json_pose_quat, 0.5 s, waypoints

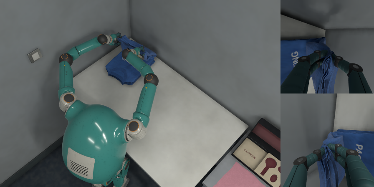R 741 14 207, 76 -17 -63, -61 14 -78, 3, tips 0 -11 144, 12 8 145, -12 9 146. L 793 232 208, 75 -17 -63, 62 -14 77, 4, tips 0 15 145, 12 -6 146, -12 -7 145. Base. Camera -582 -561 1801, 51 23 -83, 41 -91 0
{"right": {"position": [0.741, 0.014, 0.207], "rotation": [0.267, -0.564, 0.705, -0.338], "gripper": 0.003, "thumb": [0.000, -0.011, 0.144], "index": [0.012, 0.008, 0.145], "middle": [-0.012, 0.009, 0.146]}, "left": {"position": [0.793, 0.232, 0.208], "rotation": [0.334, 0.707, 0.563, 0.268], "gripper": 0.004, "thumb": [0.000, 0.015, 0.145], "index": [0.012, -0.006, 0.146], "middle": [-0.012, -0.007, 0.145]}, "base": [0.000, 0.000, 0.000]}

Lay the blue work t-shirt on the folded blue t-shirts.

{"right": {"position": [0.656, 0.034, 0.145], "rotation": [0.192, -0.591, 0.744, -0.246], "gripper": 0.000, "thumb": [0.000, 0.016, 0.128], "index": [0.012, -0.012, 0.135], "middle": [-0.012, -0.013, 0.134]}, "left": {"position": [0.709, 0.253, 0.147], "rotation": [0.242, 0.743, 0.594, 0.192], "gripper": 0.000, "thumb": [0.000, -0.014, 0.128], "index": [0.012, 0.017, 0.133], "middle": [-0.012, 0.014, 0.134]}}
